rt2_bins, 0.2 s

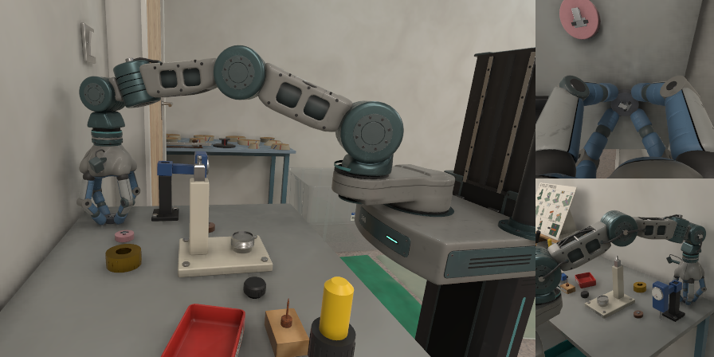R 727 -146 18, 0 0 -100, 70 -71 0, 30, tips 0 -24 157, 25 0 157, 0 25 157, -24 0 157. Base. Camera 564 603 297, -24 -94 -25, -97 23 6

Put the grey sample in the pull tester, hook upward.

0 128 128 149 128 128 128 231 128 128 128 128 128 128 128 128 128 128 128 128 128 128 128
